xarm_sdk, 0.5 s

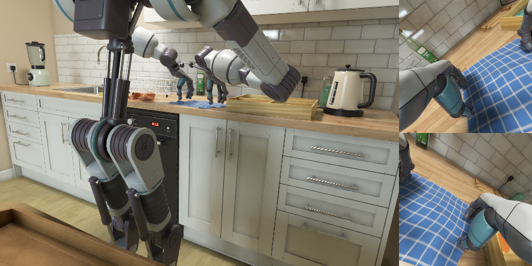R 630 -29 947, 0 -1 -100, 97 -26 1, 58, tips 21 19 153, 30 97 154, 6 97 154. L 683 201 947, 0 1 -100, -98 18 0, 58, tips 21 -19 153, 30 -97 155, 6 -97 154. Base. Camera -654 -606 1128, 86 45 -25, 47 -88 3
right.set_servo_cartesian([630.1, -28.5, 947.2, 179.7, 0.4, 75.2])
right.set_gripper_position(413)
right.move_thumb(21.1, 19.2, 153.0)
right.move_index(29.6, 97.5, 154.1)
right.move_middle(5.7, 97.3, 154.4)
left.set_servo_cartesian([683.3, 200.7, 946.8, -179.9, 0.9, -100.4])
left.set_gripper_position(415)
left.move_thumb(21.3, -18.7, 153.1)
left.move_index(29.7, -97.1, 154.8)
left.move_middle(6.1, -97.2, 154.1)
base.move(0.0, 0.0, 0.0)

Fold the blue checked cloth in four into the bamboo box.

right.set_servo_cartesian([629.2, -26.5, 925.1, 179.5, 0.8, 74.5])
right.set_gripper_position(412)
right.move_thumb(21.3, 19.9, 153.3)
right.move_index(29.6, 97.0, 154.6)
right.move_middle(5.8, 96.6, 154.7)
left.set_servo_cartesian([686.0, 201.2, 924.6, -179.9, 0.9, -100.9])
left.set_gripper_position(414)
left.move_thumb(21.1, -18.8, 153.1)
left.move_index(29.7, -97.0, 154.9)
left.move_middle(6.2, -97.2, 154.0)
base.move(0.0, 0.1, 0.0)
